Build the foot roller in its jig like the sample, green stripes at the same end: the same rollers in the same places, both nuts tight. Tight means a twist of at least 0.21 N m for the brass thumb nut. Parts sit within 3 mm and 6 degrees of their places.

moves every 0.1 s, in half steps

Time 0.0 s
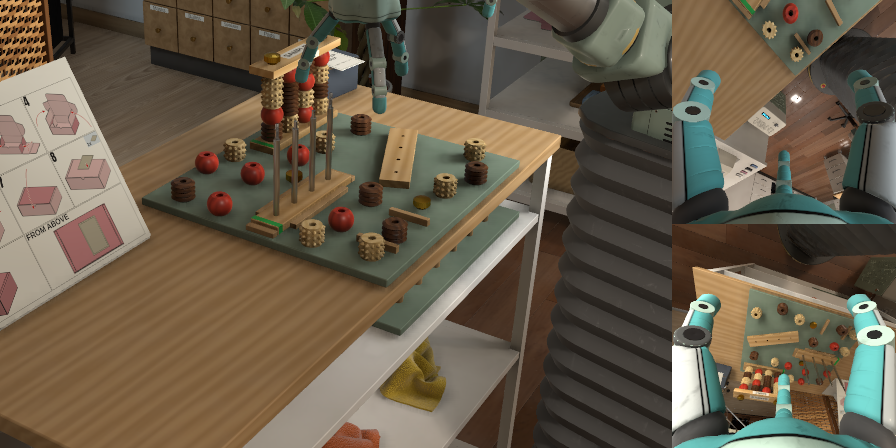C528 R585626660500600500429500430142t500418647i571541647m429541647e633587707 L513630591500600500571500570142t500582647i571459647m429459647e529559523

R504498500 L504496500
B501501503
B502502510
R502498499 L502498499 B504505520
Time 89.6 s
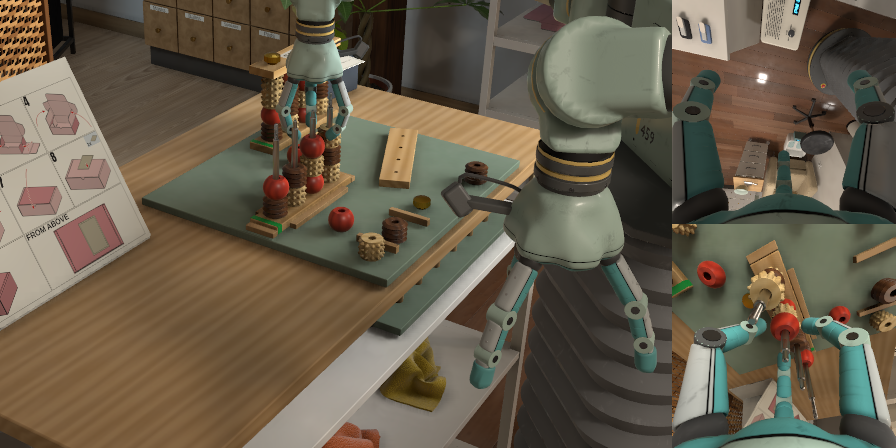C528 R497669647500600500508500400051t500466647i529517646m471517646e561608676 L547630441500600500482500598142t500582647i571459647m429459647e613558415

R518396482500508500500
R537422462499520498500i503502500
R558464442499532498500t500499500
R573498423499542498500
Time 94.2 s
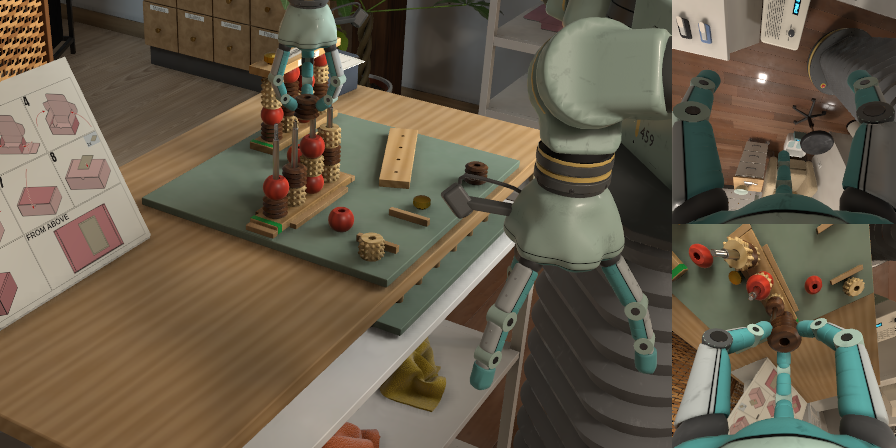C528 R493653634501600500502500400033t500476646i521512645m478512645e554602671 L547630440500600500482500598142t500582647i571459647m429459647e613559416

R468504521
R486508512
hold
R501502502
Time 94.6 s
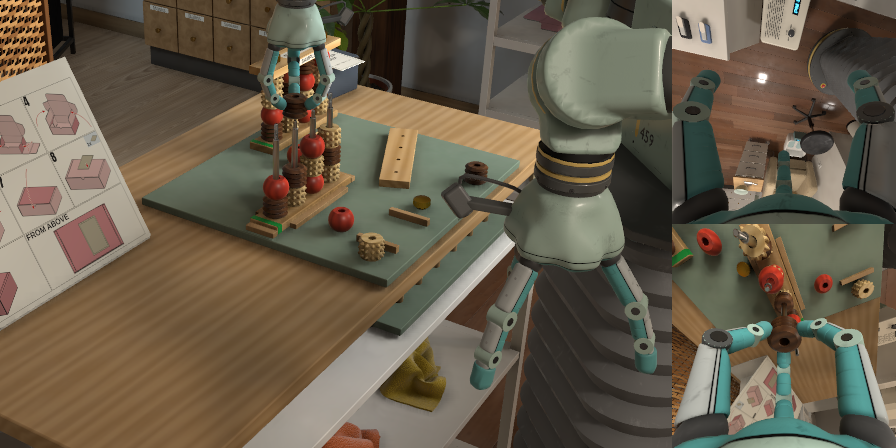C528 R490655636500600500508500400033t500476646i521512645m478512645e552601670 L547630440500600500482500598142t500582647i571459647m429459647e613559416

hold
hold
hold
R504512498
R506530499500498500500
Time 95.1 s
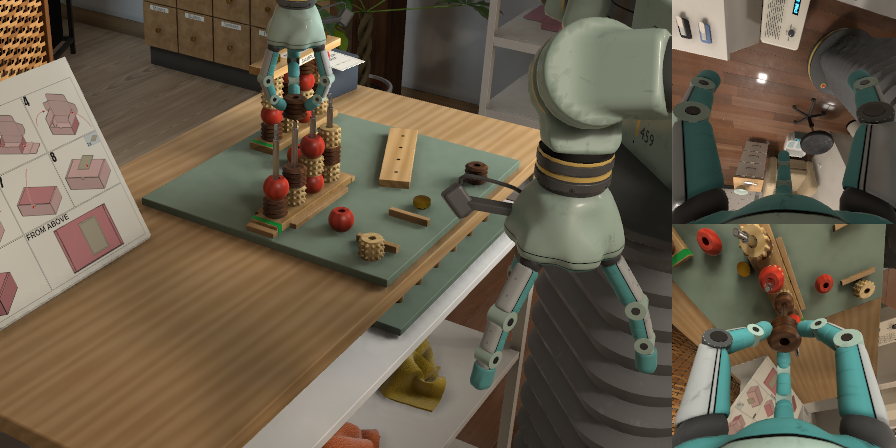C528 R490655636500600500508500400033t500476646i521512645m478512645e552602670 L547630440500600500482500598142t500582647i571459647m429459647e613559416

R506552499
R504570500
R504584500
R503588501
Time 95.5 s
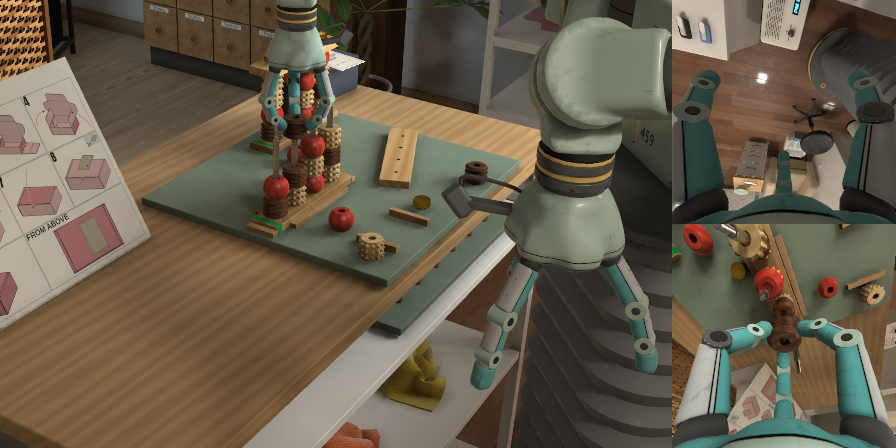C528 R490663636500600500509500400033t500476646i521512645m478512645e552606670 L548630440500600500482500598142t500582647i571459647m429459647e613559416

R503576501
R502556499
R504532498
hold
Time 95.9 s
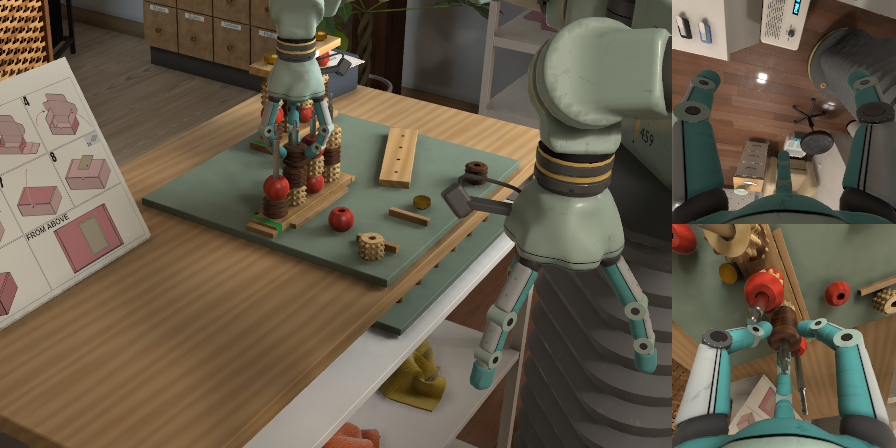C528 R490676636501600500509500400033t500476646i521512645m478512645e552610670 L547630440500600500482500598142t500582647i571459647m429459647e613559416

hold
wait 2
R503496501t500512495i485491493m516491493
R503494501501502502500t500504498i495497498m505497498
R503492501t500499500i501500500m499500500
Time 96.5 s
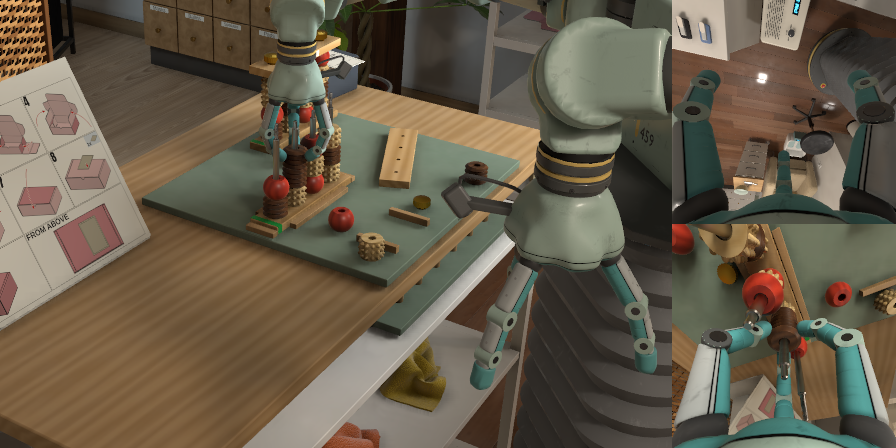C528 R490676636500600500508500400035t500475646i522513646m478512646e552611670 L547630440500600500482500598142t500582647i571459647m429459647e613559416

R503486501t500498500i502501500m498501500
R504468503t500497500i502502500m498501500
R504446507t500496500i503502500m497502500
R508420530500504500500t500490500i509505500m491506500
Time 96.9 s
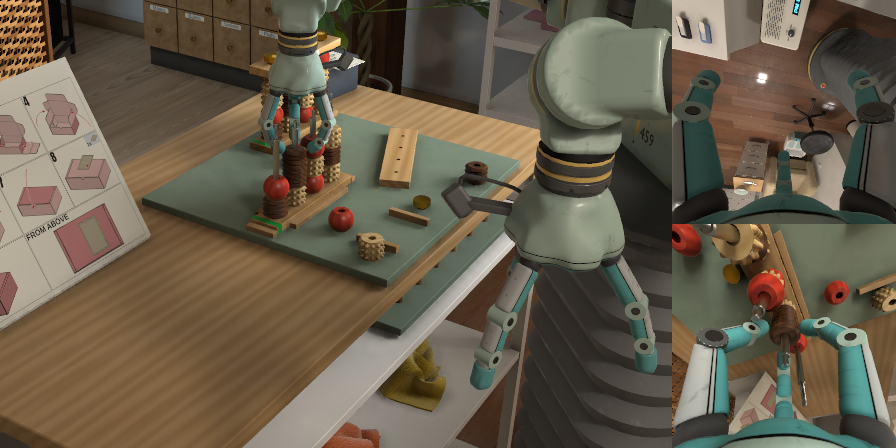C528 R490671636499600500508500400043t500471646i525515646m474514646e553609670 L547630440500600500482500598142t500582647i571459647m429459647e613559416

R514404555500508500500t500490501
R521402586500512500500i506503501
R527412607500514500500
R530430623500516500500i502501500
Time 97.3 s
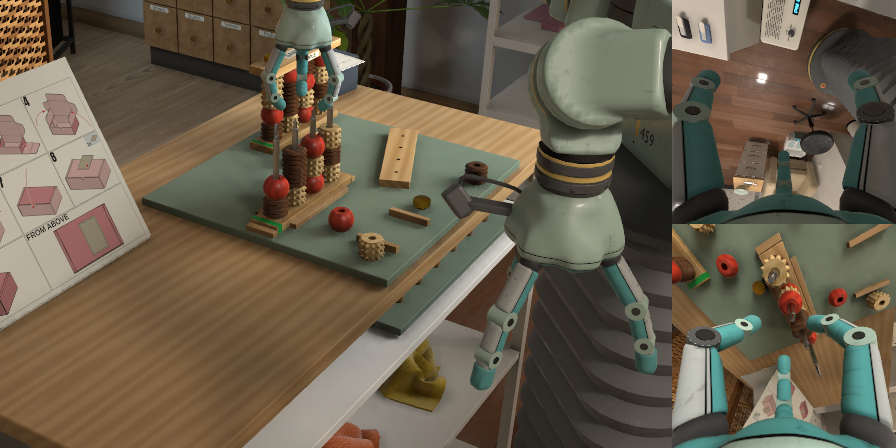C528 R493657649499600500502500400060t500462647i533519647m467519646e558604674 L548630440500600500482500598142t500582647i571459647m429459647e613559416

R533448633499518498500
R534470640499518498500
R534492640500518500500
R535520637500518500500
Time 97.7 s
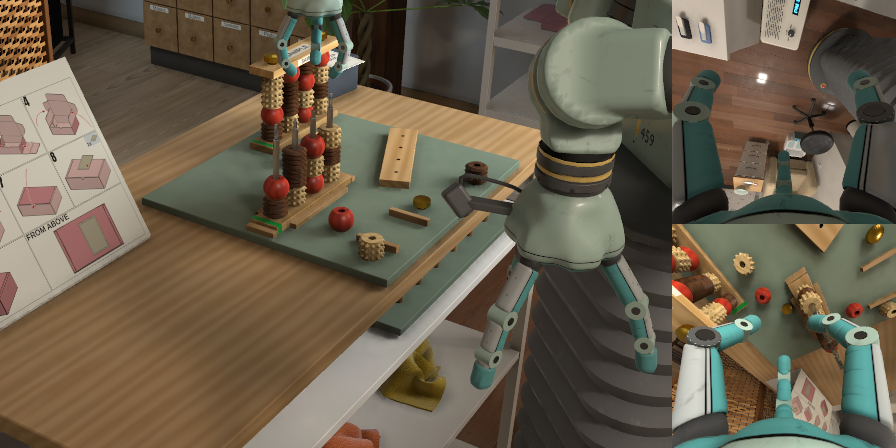C528 R497653671500600500492500400061t500462647i533519646m467519646e566603679 L547630441500600500482500598142t500582647i571459647m429459647e613559416

R533546629500518500500
R529574615502516499500
R523598596502514499500
R519618573503510501500
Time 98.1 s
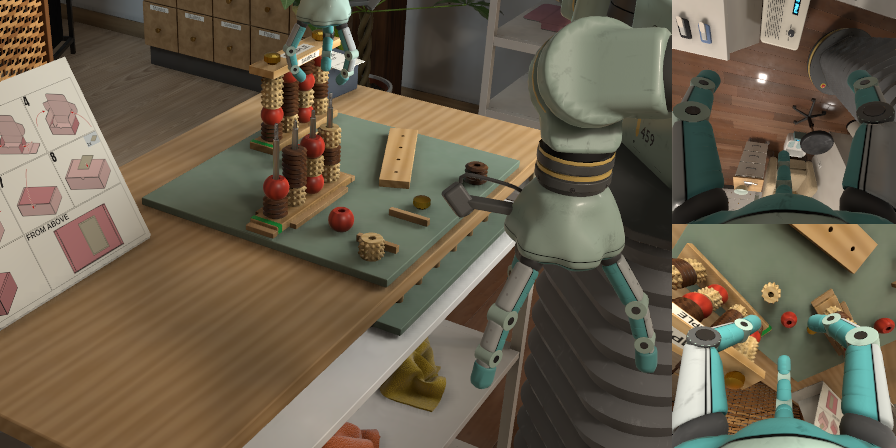C528 R501665688501600500484500401061t500462647i533519646m467519646e571607681 L548630441500600500482500598142t500582647i571459647m429459647e613559416

R515628553
R512624532501504502500e492524497
R507610519e486520494
R504584509501502502500
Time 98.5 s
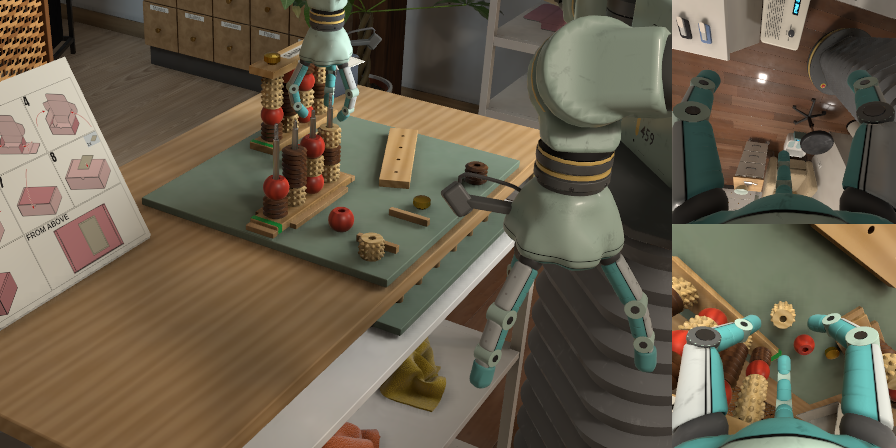C528 R502682694500600500482500402061t500462647i533519646m467519646e571611681 L547629441500600500482500598142t500582647i571459647m429459647e613559416

R504558503
R503532501
hold
hold
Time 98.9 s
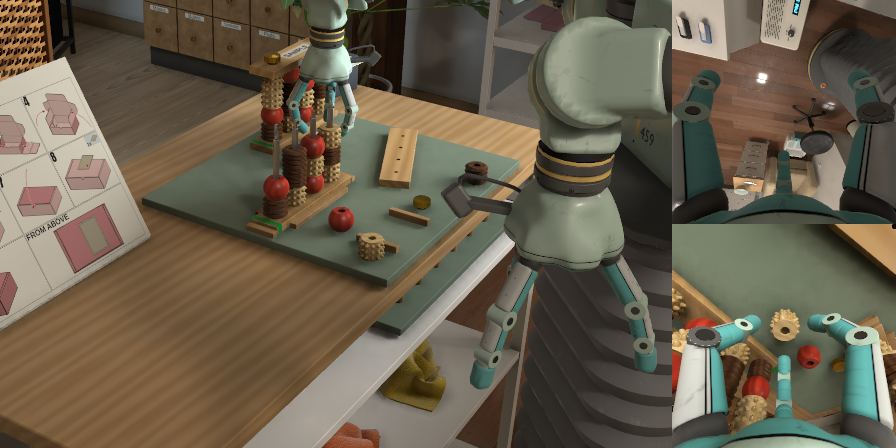C528 R502690695500600500481500402061t500462647i533519646m467519646e570612681 L547630441500600500482500598142t500582647i571459647m429459647e613559416

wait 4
R503496496
hold
hold
hold
R503516496t500509500i493496501m506496501
R503536496t500512500i490494501m510494501
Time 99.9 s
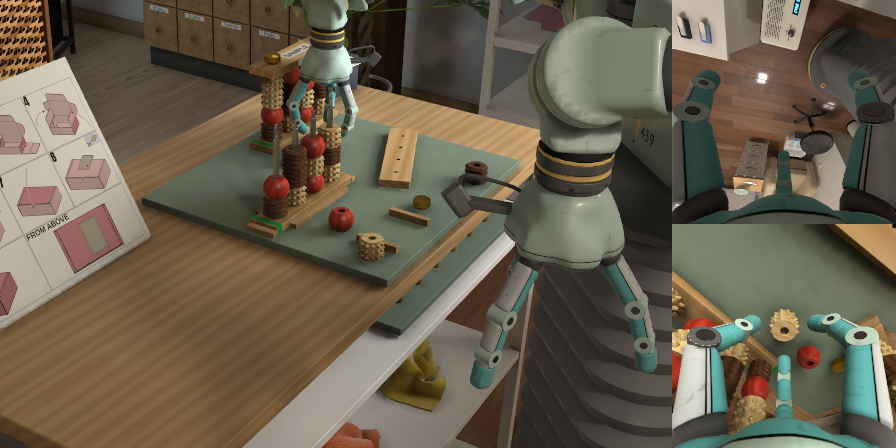C528 R502691694500600500481500402058t500464647i532519646m468519646e570613681 L547630441500600500482500598142t500582647i571459647m429459647e613559416

R503538496t500512500i490494500m510494500
R501526497t500506500i495497500m505497500
R502510499500500500500t500501500m502499500
Rt500504498i494497498m506497498
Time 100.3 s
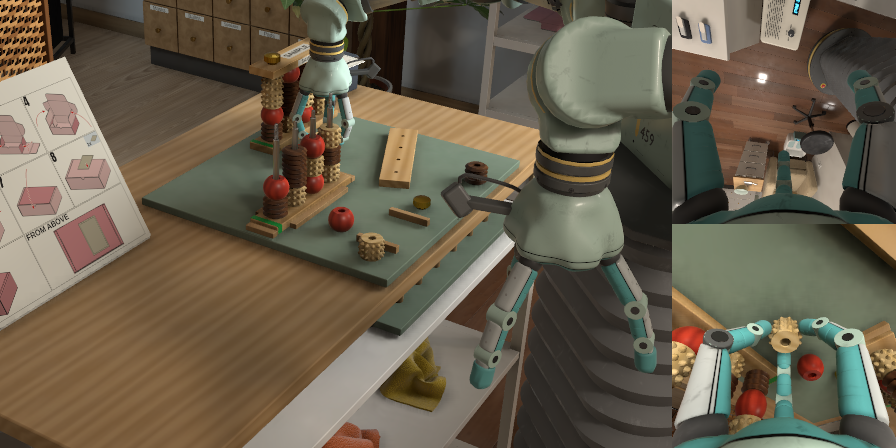C528 R502696694500600500481500402038t500475647i524514647m476514647e568614680 L547630441500600500482500598142t500582647i571459647m429459647e613559416

Rt500509496i488493495m511493495
Rt500511496i485492494m514492494
R502494499
R501488497t500510496i486492494m514492494
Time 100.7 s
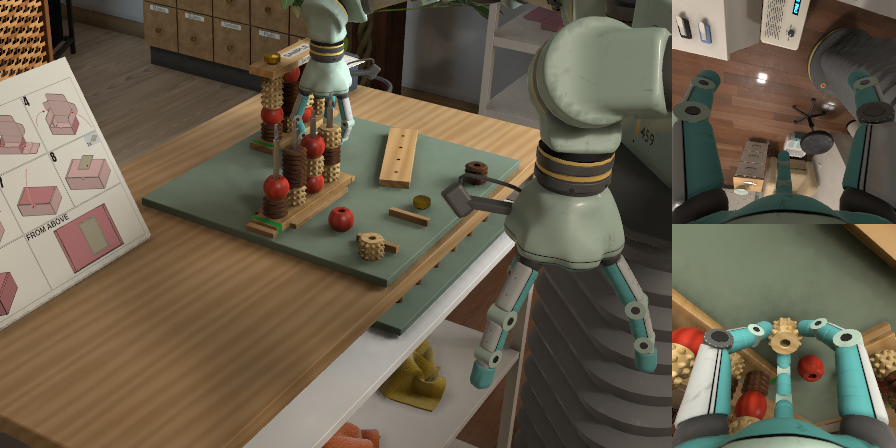C528 R503696694500600500481500402034t500477646i522513646m478513646e568614680 L547630441500600500482500598142t500582647i571459647m429459647e613559416

R501468497i487492494m514493494
R502444495m513493494
R499410485500498500500
R496384469
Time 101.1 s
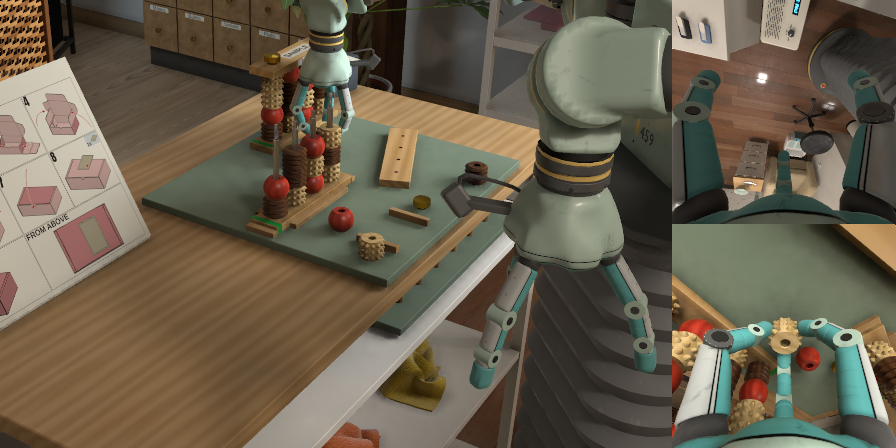C528 R502690694500600500482500402034t500477646i522512646m478513646e570612681 L547630441500600500482500598142t500582647i571459647m429459647e613559416

R490372449500494500500
R483372430500492500500
R477380413500490500500
R474390399500490500500
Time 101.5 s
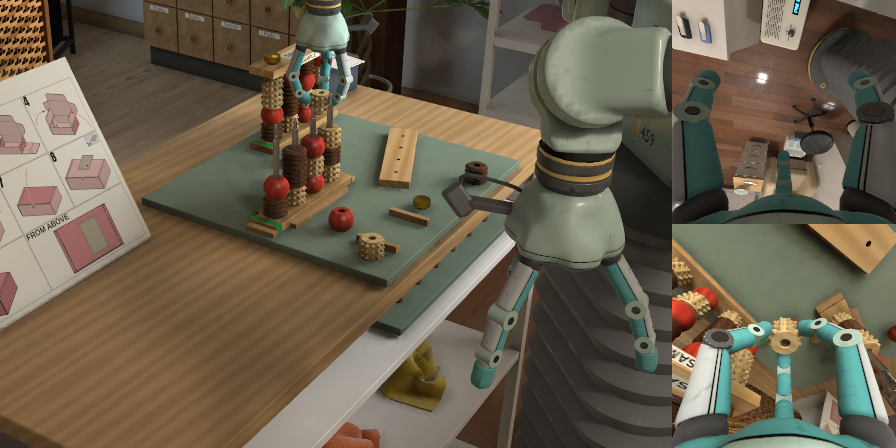C528 R500673686500600500484500401034t500477646i522512646m478513646e571608681 L548630441500600500482500598142t500582647i571459647m429459647e613559416

R471402387500488500500
R469414379500486500500
R468426373500486500500e442468469
R465434368500486500500e437464462
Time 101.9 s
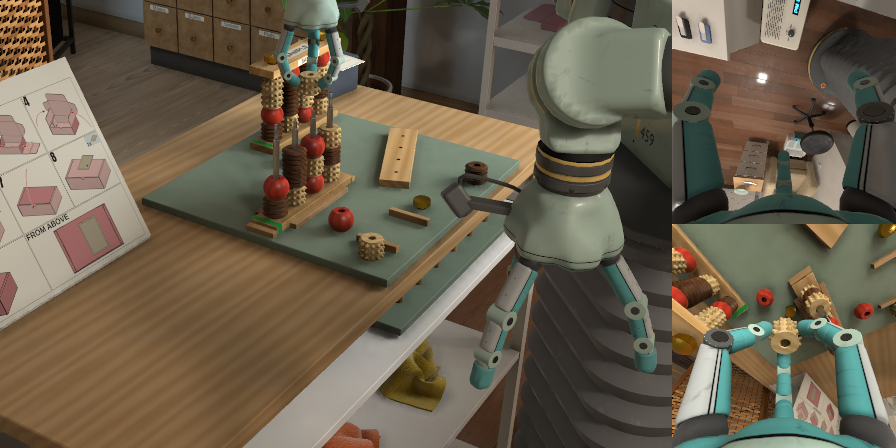C528 R495657667500600500492500400034t500477646i522512646m478513646e565604678 L547630441500600500482500598142t500582647i571459647m429459647e613559416

R465444363500486500500
R464452361500484500500
R463462358499484498500
R463472360499484498500
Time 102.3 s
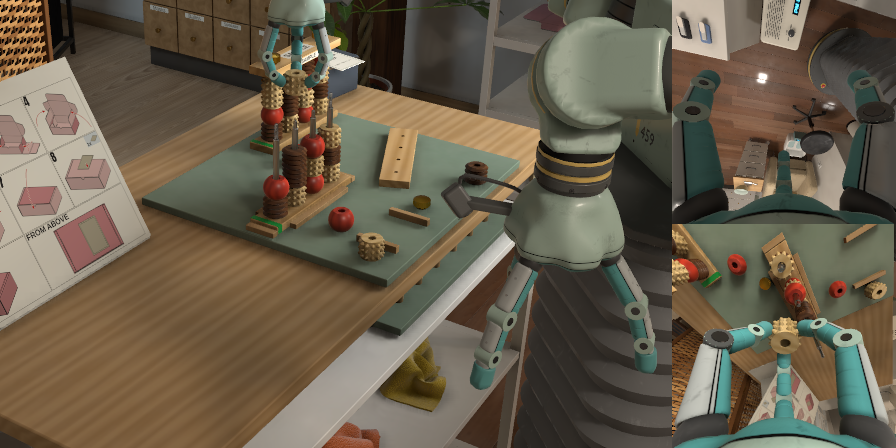C528 R489649646500600500500500400034t500477646i522512646m478513646e555599671 L547630441500600500482500598142t500582647i571459647m429459647e613559416

R466488369500486500500
R472502386500488500500
R482514419498490501500
R489520452
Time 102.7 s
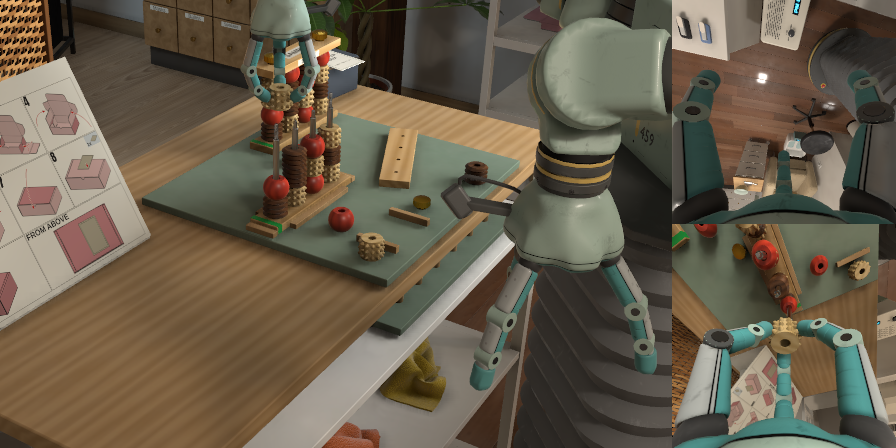C528 R484649629500600501506501400034t500477646i522512646m478513646e545598663 L547630440500600500482500598142t500582647i571459647m429459647e613559416

R496516478
R500510491
hold
Ri487493494m512493495
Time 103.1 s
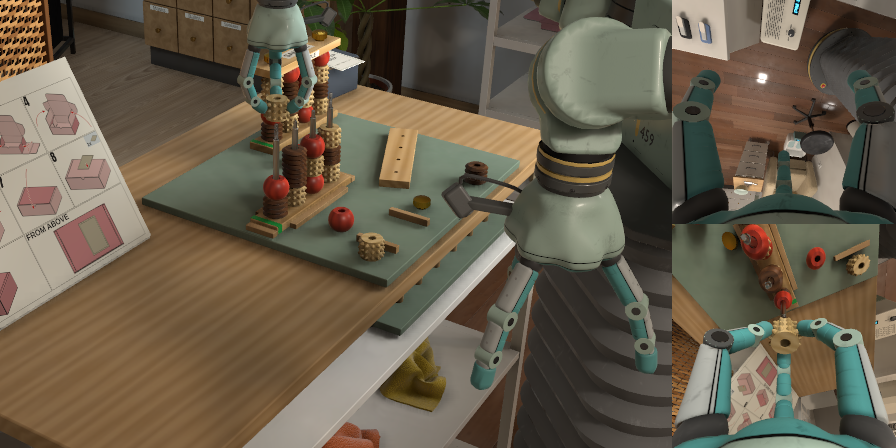C528 R483651624500600500508500400034t500477646i522512646m478513646e543599662 L548630440500600500482500598142t500582647i571459647m429459647e613559415

hold
hold
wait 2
R504498503
hold
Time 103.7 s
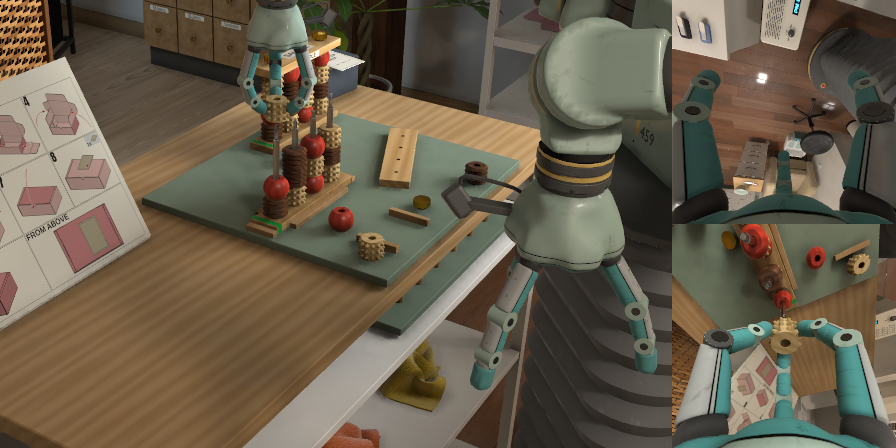C528 R483651624500600500508500400034t500477646i522513646m478513646e543599662 L547630440500600500482500598142t500582647i571459647m429459647e613559415

hold
hold
R503498501
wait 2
R502512504
R502526504
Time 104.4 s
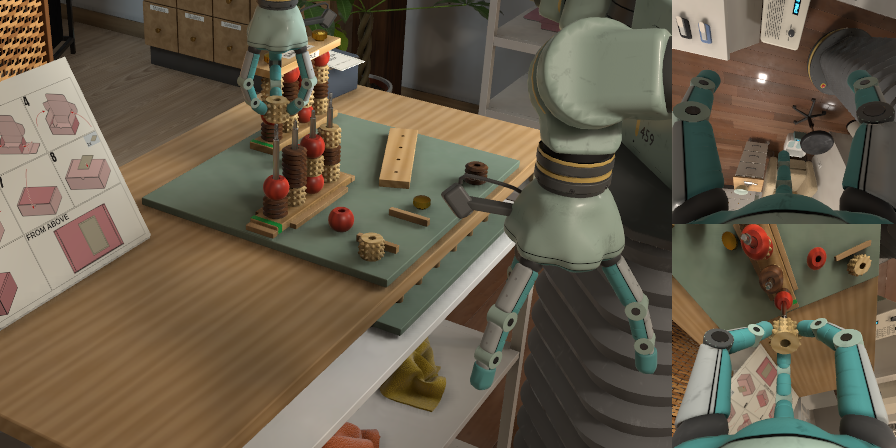C528 R483652625500600500508500400034t500477646i522513646m478513646e543599662 L547630440500600500482500598142t500582647i571459647m429459647e613559415

R502544504502500499500
R503554501
R503566501
R503576501501500502500
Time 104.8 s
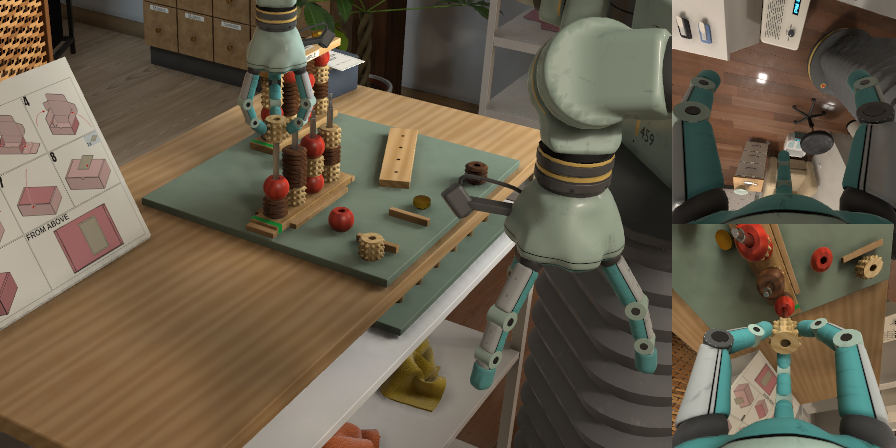C528 R483660625501600500508500400034t500477646i522513646m478513646e543603662 L547630440500600500482500598142t500582647i571459647m429459647e613559415

R503584501
R503584501
R503568501
R503550501
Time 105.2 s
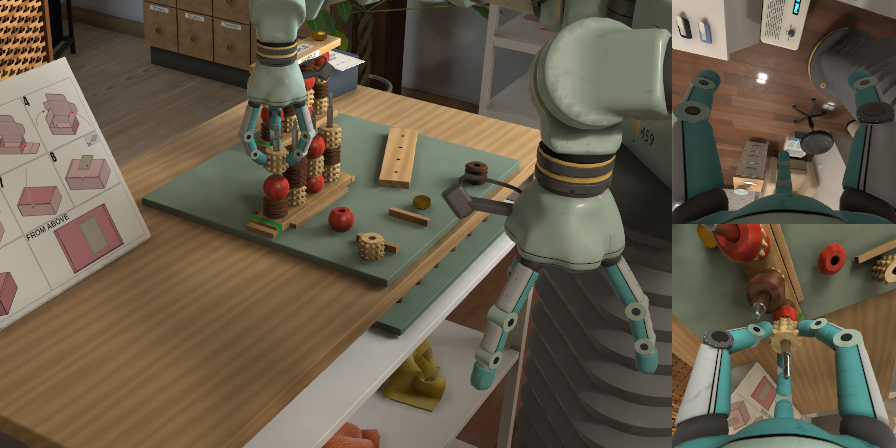C528 R483674625500600501508501400034t500477646i522513646m478513646e543610662 L548630440500600500482500598142t500582647i571459647m429459647e613559415

R503528501
hold
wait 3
Rt500505499i493496498m507497498
R504496498t500501500i499500500m501500500
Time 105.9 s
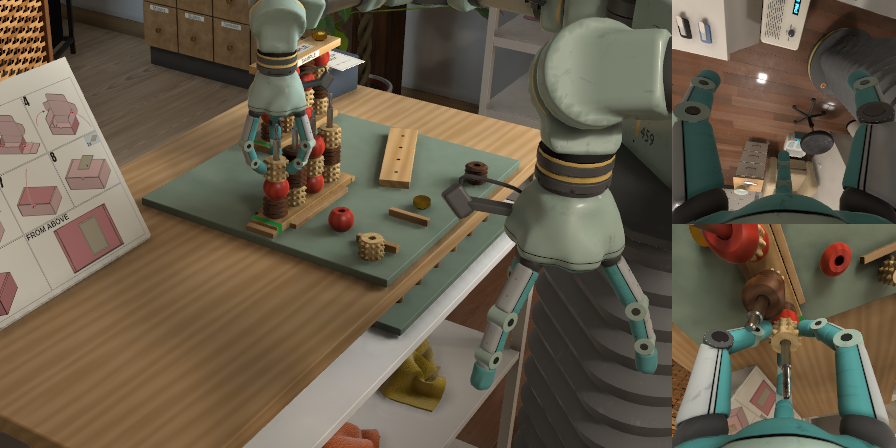C528 R483677625500600500508501400034t500476646i522513647m477513646e543611662 L548630440500600500482500598142t500582647i571459647m429459647e613559415

R504492498498500501500t500499500i501501500m499501500
R504488500t500497500i502501500m498501500
R503470501t500496499i503501499m497501499
R504448507t500491500i507504500m493504500
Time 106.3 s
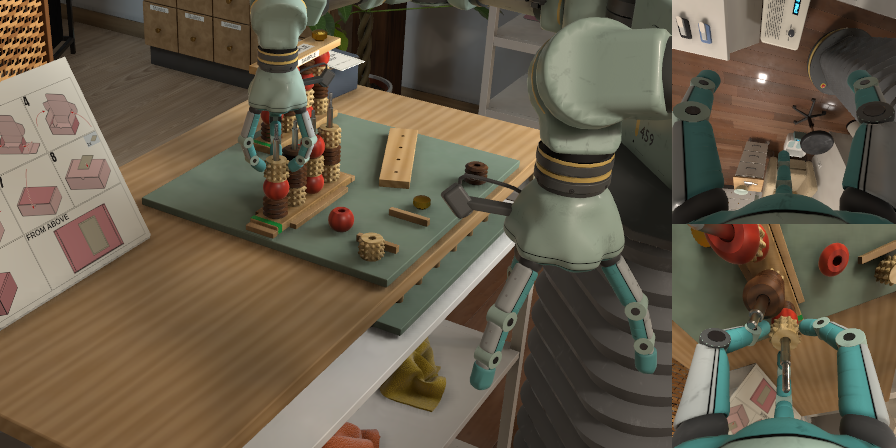C528 R483674625500600500508500400041t500473646i525514646m475514646e544611663 L547630440500600500482500598142t500582647i571459647m429459647e613559415

R506422526500506500500t500489500i509505500m491505500
R510406551500512500500m493504500
R515402580500518500500t500495500
R519410600499522498500m499501500
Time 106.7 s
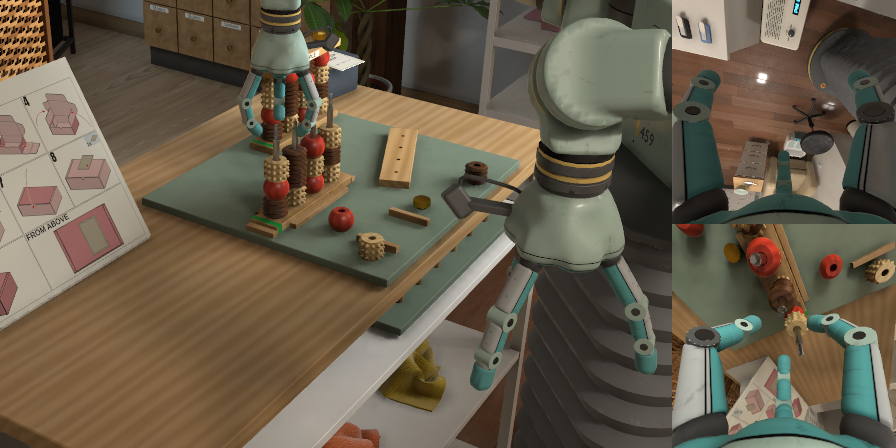C528 R484661633499600500502500400060t500462646i533519647m467519646e547605666 L547630440500600500482500598142t500582647i571459647m429459647e613559415

R521426619499526498500
R522444630499530498500
R523468636500532500500
R523492636502532499500
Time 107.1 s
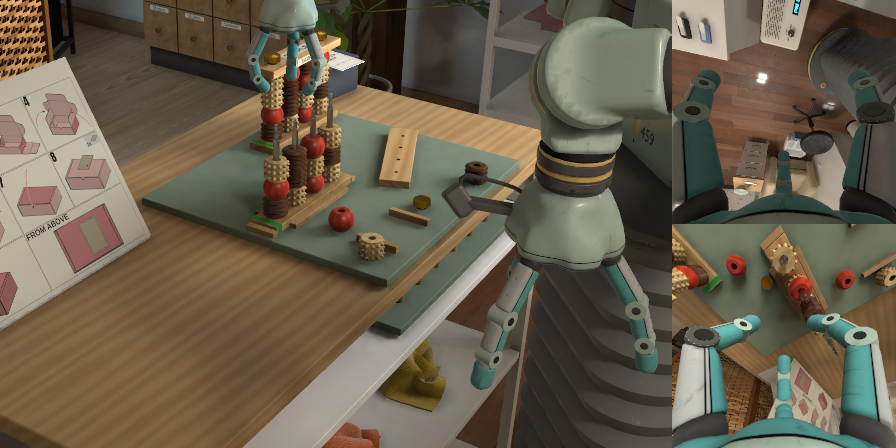C528 R487653653500600499487499401061t500462646i533519647m467519646e554602671 L548630440500600500482500598142t500582647i571459647m429459647e613559415

R523524631502530499500
R521550623502528499500
R520580606500524500500
R517600588501520502500
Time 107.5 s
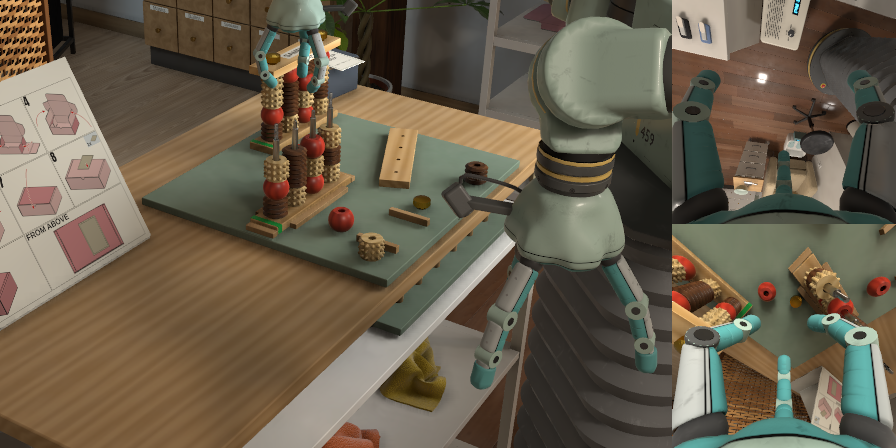C528 R489659670501600499474499404061t500462646i533519647m467519646e560605675 L548630441500600500482500598142t500582647i571459647m429459647e613559415

R514618564501516502500
R512628546
R507622528e491534496
R505606515501504502500e485532492
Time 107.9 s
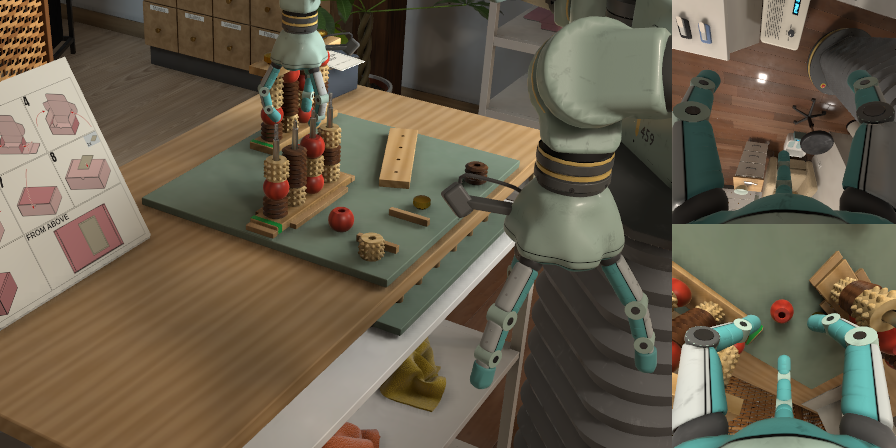C528 R491681679500600499467499406061t500462646i533519647m467519646e561611676 L547630441500600500482500598142t500582647i571459647m429459647e613559416

R503580505
R503554501
R504530498
R504512498500500500500
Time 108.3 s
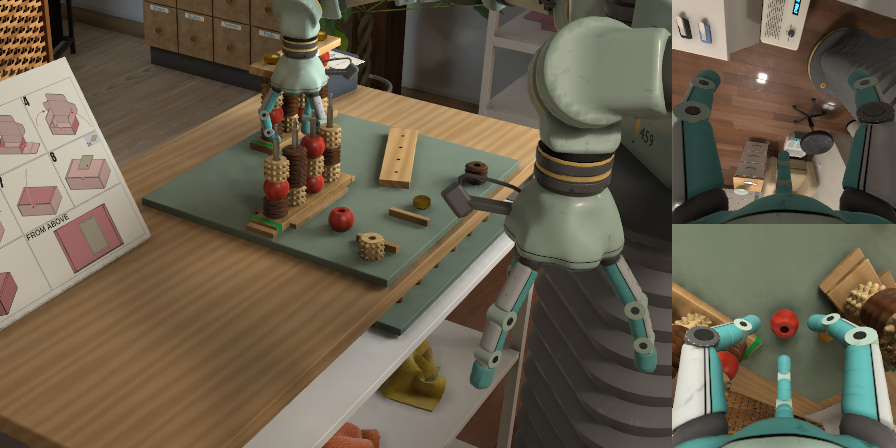C528 R491690680500600500466499406061t500462646i533519647m467519646e560614675 L547630441500600500482500598142t500582647i571459647m429459647e613559416

hold
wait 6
R501494497
hold
hold
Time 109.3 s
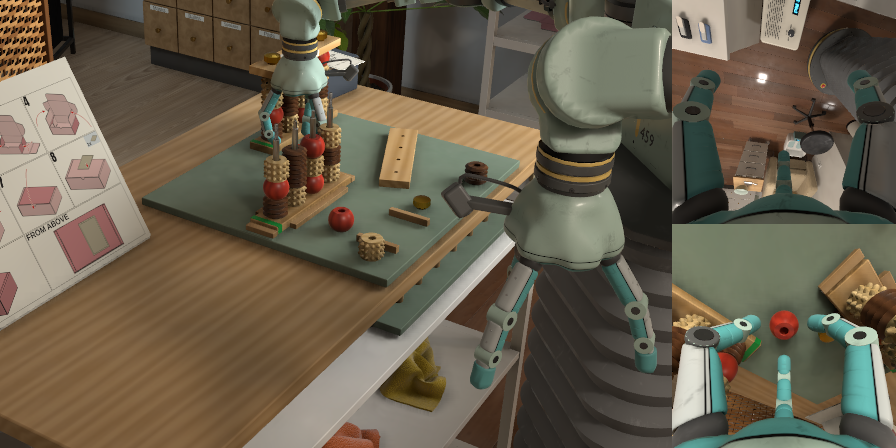C528 R491690680500600499466500406061t500462646i533519647m467519646e560615675 L547630441500600500482500598142t500582647i571459647m429459647e613559416

hold
hold
R504526498t500508500i493496500m507496500
R504550498503500501500t500511500i490494500m510494500
R504554500t500511500i490494500m510494500
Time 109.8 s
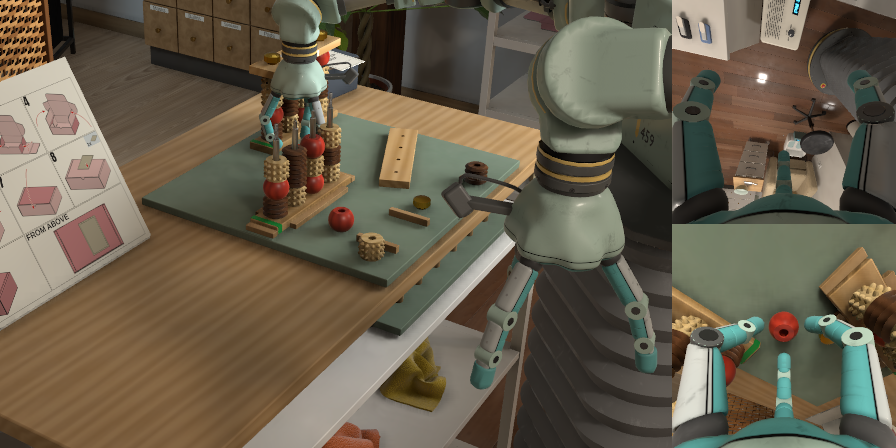C528 R491693679500600500466500406048t500468646i528516647m472516646e559616675 L548630441500600500482500598142t500582647i571459647m429459647e613559416

R502536499t500502499i497498499m503498499
R502516499t500509497i488493495m512493495
Rt500501500i498499500m501499500
Rt500509498i488493496m511494497
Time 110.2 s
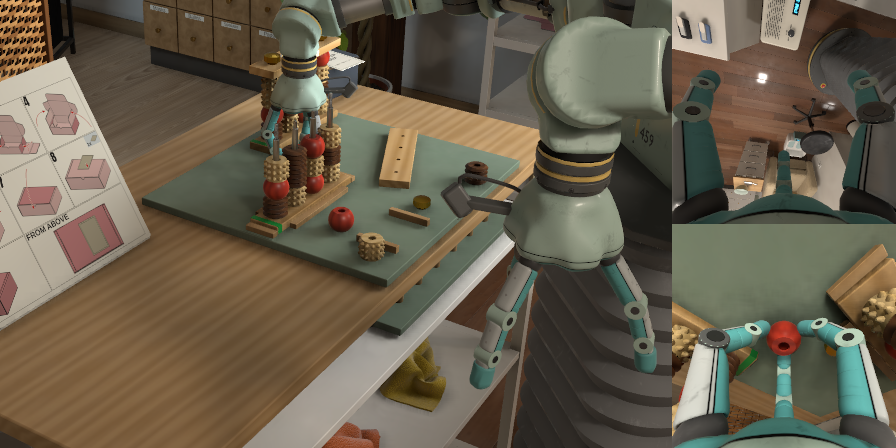C528 R491698680500600501466500406036t500474645i522513645m478513645e559618674 L547630441500600500482500598142t500582647i571459647m429459647e613559416

Rt500517493i478488489m521488490
R504496500t500522490i473485484m527485484
R502490499t500520490i475486485m525486485
R502470499t500518492i476487487m523487487
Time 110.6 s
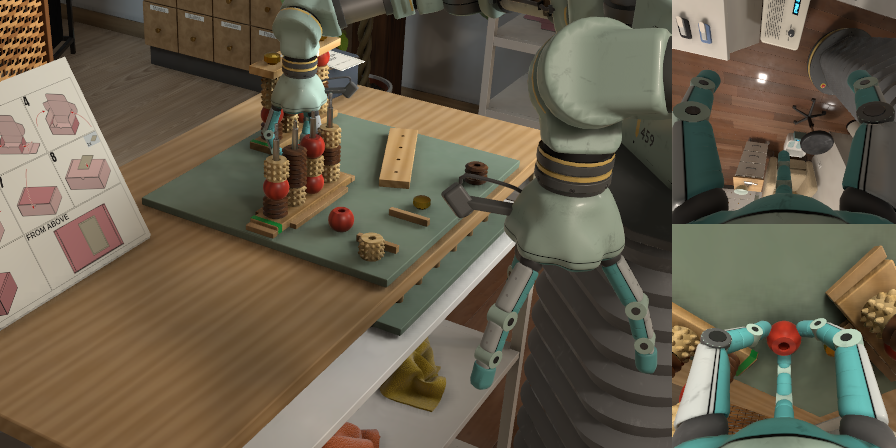C528 R491698680500600501466501406033t500475645i521512645m479512645e559618674 L547630441500600500482500598142t500582647i571459647m429459647e613559416

R502446499i477487487m522487488
R504410496t500517493m521487488
R507382492500498500500i478488488
R512364483500494500500
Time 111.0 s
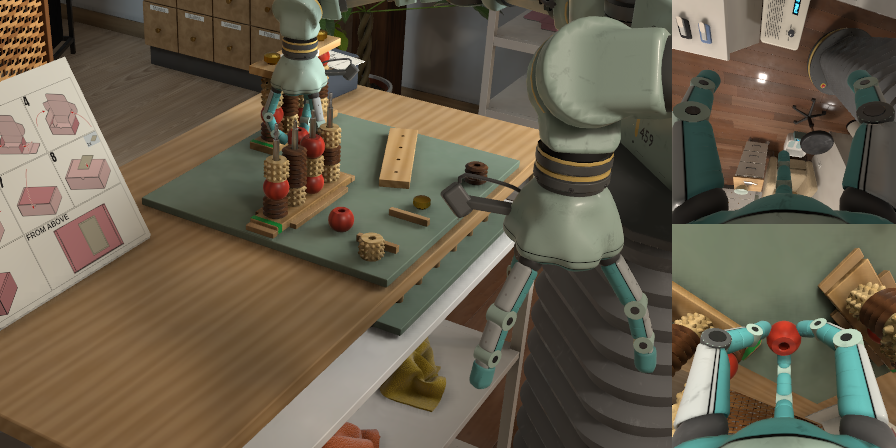C528 R491687679500600501466501406033t500475645i521512645m479512645e561614676 L547630441500600500482500598142t500582647i571459647m429459647e613559416

R518358473500490500500t500516493m520488489
R526360458500484500500i479488489
R535366445500478500500
R543376429499472498500
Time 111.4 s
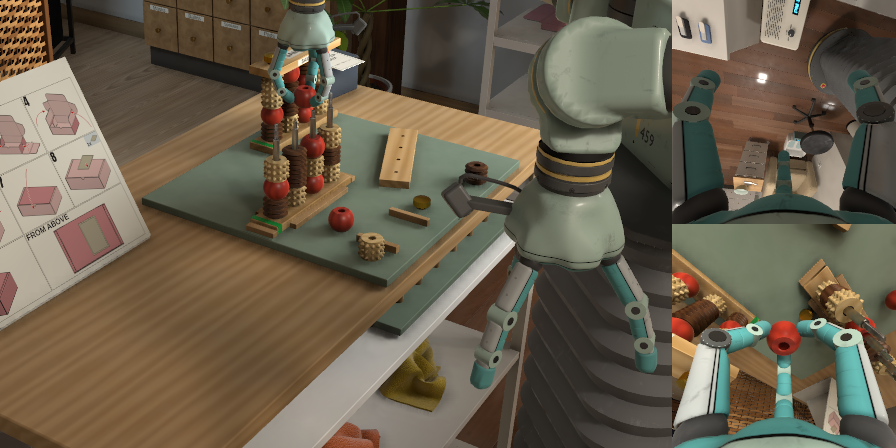C528 R494666674499600501473501404033t500475645i521512646m479512645e565607678 L547630441500600500482500598142t500582647i571459647m429459647e613559416

R549390420499468498500
R552420416499468498500
R549450420500468500500
R538484441500476500500
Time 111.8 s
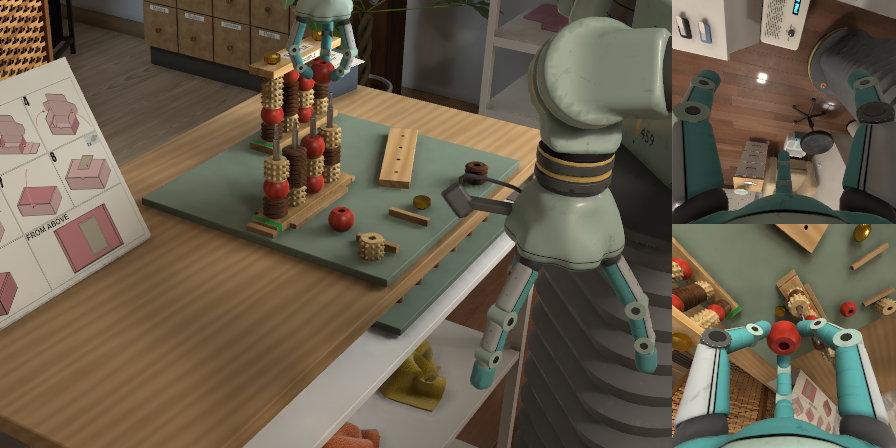C528 R501652662500600501490501401033t500475645i521512646m479512645e569604680 L548630440500600500482500598142t500582647i571459647m429459647e613559416

R524506463
R512512483
hold
hold
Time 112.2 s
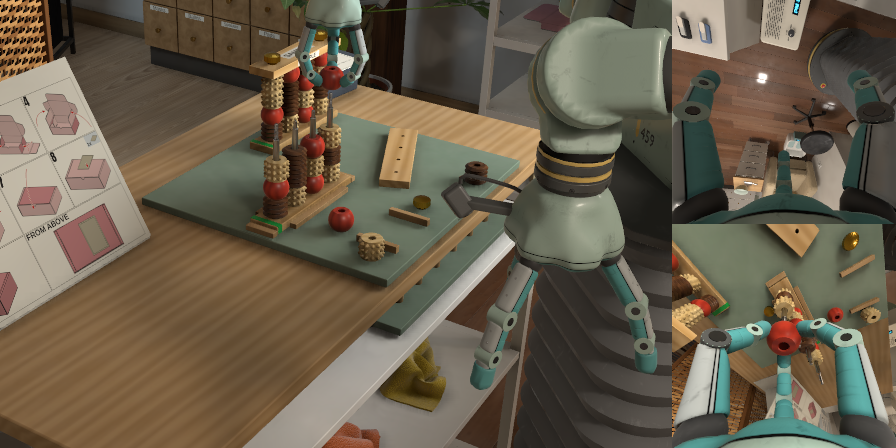C528 R504653657500600501496501400033t500475645i521512646m479512645e570605681 L547630441500600500482500598142t500582647i571459647m429459647e613559416

hold
hold
R503512501499500498500
R503528501
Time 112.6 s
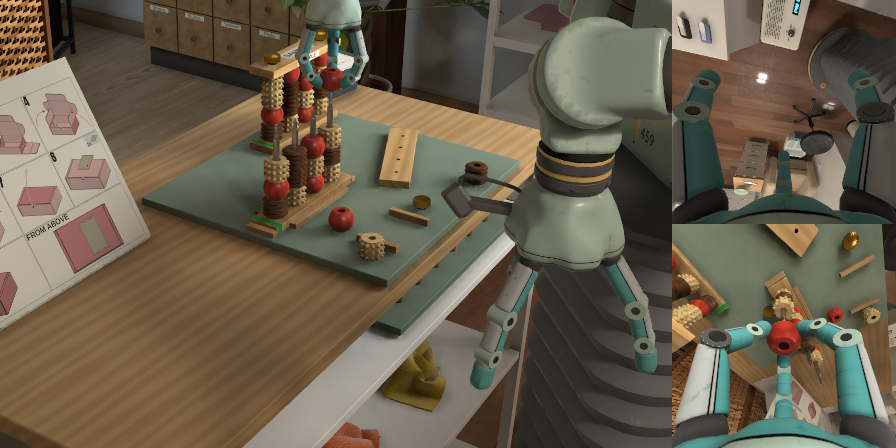C528 R504654657500600500496500400033t500475645i521512646m479512645e570605681 L548630440500600500482500598142t500582647i571459647m429459647e613559416

R503544501
R502554499
R504560498
R504564498
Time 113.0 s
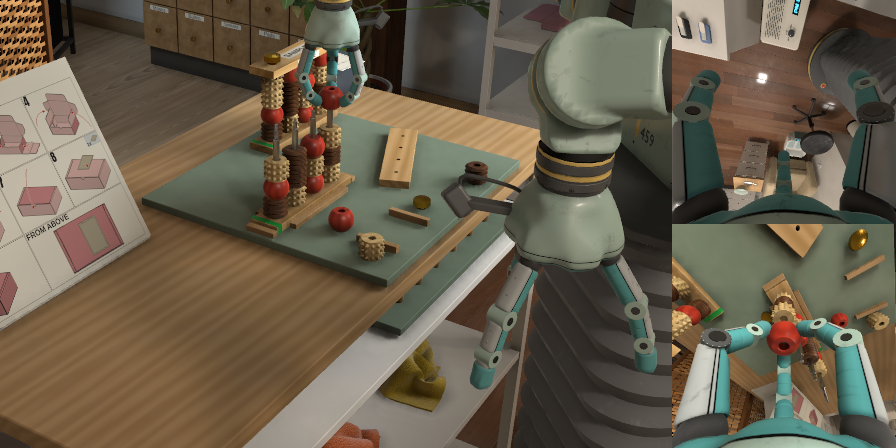C528 R504663658501600500496500400033t500475645i521512646m479512645e570607681 L547630441500600500482500598142t500582647i571459647m429459647e613559416

R504556498
R504544498i479489489
R502526499
hold
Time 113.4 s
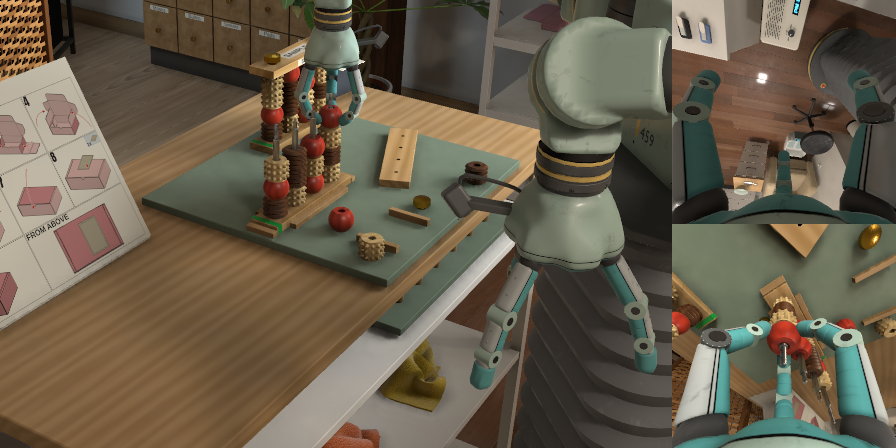C528 R504670657501600500496500400033t500475645i521512646m479512645e570609681 L547630441500600500482500598142t500582647i571459647m429459647e613559416

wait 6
R503500501
hold
hold
hold
R502498499t500508497i489494496m510494496
R502496499499498503500t500500501i499500500m501500500
R502494499t500499500i501501500m499501500
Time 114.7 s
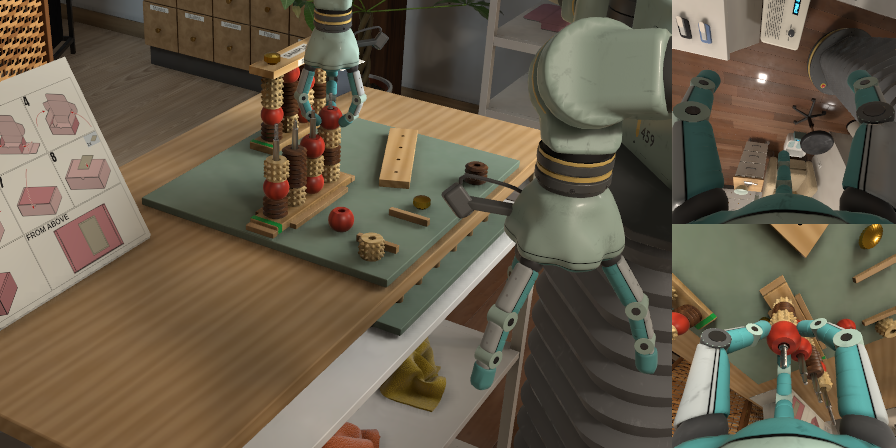C528 R504670657500600500496500400034t500475646i522512646m479512645e571609681 L548630440500600500482500598142t500582647i571459647m429459647e613559416

R503488501t500498500i502501500m498501500
R503470501500500500500t500497499i503501499m497501499
R504448500t500491500i507504500m493504500
R509422500t500490501i509505501m491505501
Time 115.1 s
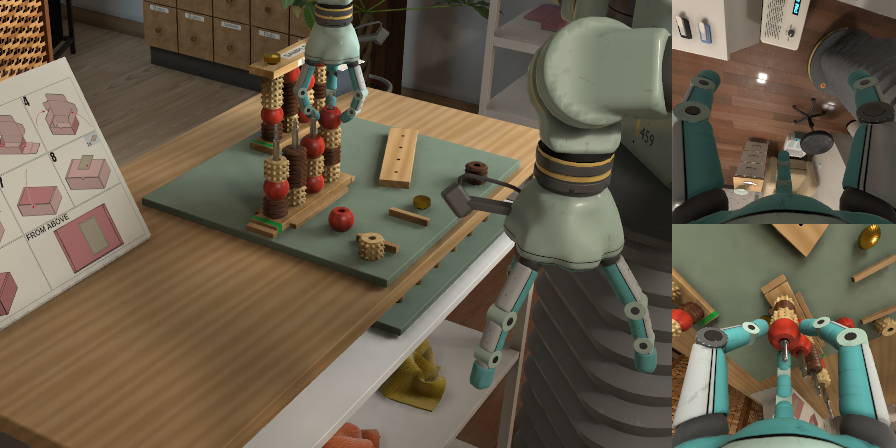C528 R504668658500600500497500400041t500471646i525514646m476514645e571608681 L547630441500600500482500598142t500582647i571459647m429459647e613559416

R521408501
R554420505i504503500
R589448509m498501500
R621482513t500499500i501501500
